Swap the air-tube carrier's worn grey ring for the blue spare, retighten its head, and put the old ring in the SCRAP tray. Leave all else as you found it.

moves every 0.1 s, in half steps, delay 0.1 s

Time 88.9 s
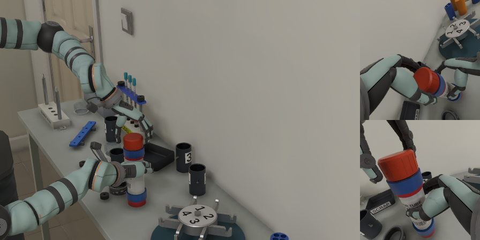C524 R464693599493550586600500508041t514512604i518566605m505566605e392674506 L464671602500600499405499469061t513497605i518423605m504425605e401615660

L498496499502396501500t500495500i500504500m500505500e535498419
L498496499502406501500t500495500i500504500m500505500
L498498499502420501500t500496500i500504500m500505500
L496498499502444501500t500499500i500504500m500505500
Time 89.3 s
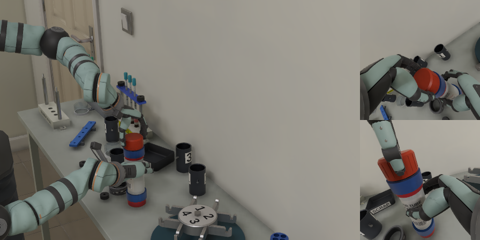C524 R464693599493550586600500508041t514512604i518566605m505566605e392674506 L464671601500600499439500420052t512494605i518428605m504430605e407614644

L498496499502468501500t500501500i500505500m500505500
L497498501500504500500i500505500m500501500
L497498501500540500500i500505500
L497498503500574500500t501494500i500502500m500502500
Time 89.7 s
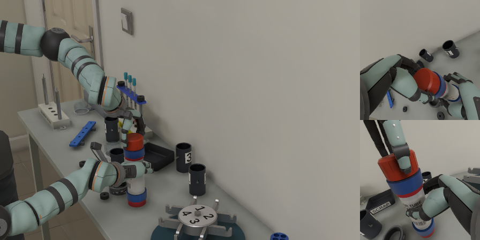C524 R464693599493550586600500508041t514512604i518566605m505566605e392673506 L464671601500600500439500421051t512495605i518432606m504432605e408614644

L497498501499598502500t502477497i500513498m500508498
L495498502500608500500t503462491i499523495m500513497e463506585
L495498502498610499500t503458487i499529492m500515495
L497498501497610501500
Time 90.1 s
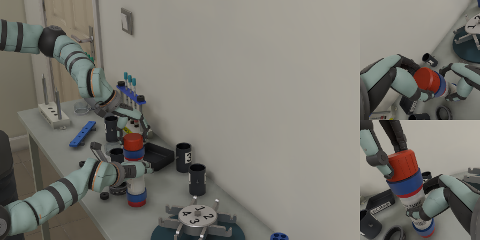C524 R464693599493550586600500508041t514512604i518566605m505566605e392673506 L463671601500600500401500487045t513490604i517432605m503433605e400616661

L498498499499610502500t503458486i500532491m501518495
L497500501499608502500
L497500501497604501500
L499500502497600501500
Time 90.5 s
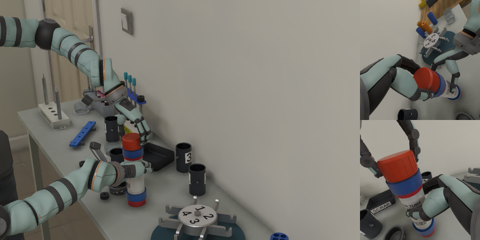C524 R463693600493550586600500508041t514512604i518566605m505566605e392673506 L463671602500600501423499563045t513490605i517432605m503434605e396613668

L501500503499602502500
L500498500499606502500
L498498499497608501500
L498498499499602502500
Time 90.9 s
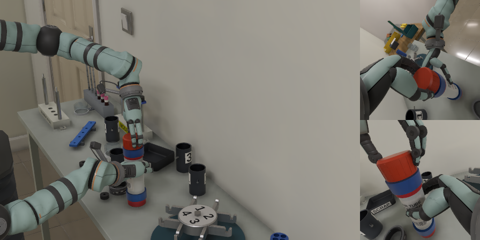C524 R464693600493550586600500508041t514512604i518566605m505566605e392673507 L464671602501600500490500600045t513490605i518432605m503434605e401618659

L498498499499586502500
L496498499500556500500
L496498499503526499500
hold
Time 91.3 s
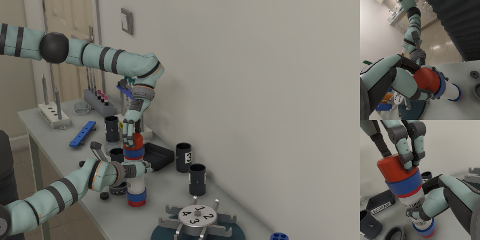C524 R464693600493550587600500508041t514512604i518566605m505566605e392673507 L464671601500600499534500594045t512491605i518432605m503434605e406617644

hold
hold
L499498504500498500500t501477496i500516497m500509498
L499498502500496500500t500499500i500501500m500501500
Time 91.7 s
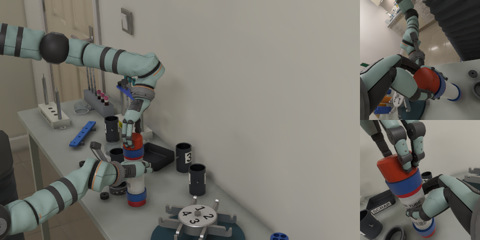C524 R464693600493550586600500508041t514512604i518566605m505566605e392673507 L464671602500600499535500594046t512491605i518432605m503433605e407617644

L497498501502492501500t500501500i500499500m500499500
L497498501502486501500t500501500i500499500m500499500
L497498501500466500500t501502500i500499500m500499500
L497498503500444500500t501502500i500498500m500499500e474504567
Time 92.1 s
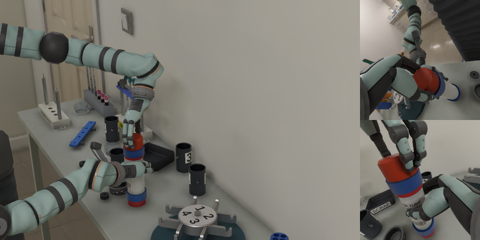C524 R464693599493550586600500508041t514512604i518566605m505566605e392673507 L464671601500600500517500599052t512493605i518429605m503430606e405618649

L497498503500420500500t501507500i500492500m500493500
L497498503500402500500t500510499i500486499m501487499
L497498501500396500500t500507500m501488499
L496496499499396497500t500503500i500497500m500496500
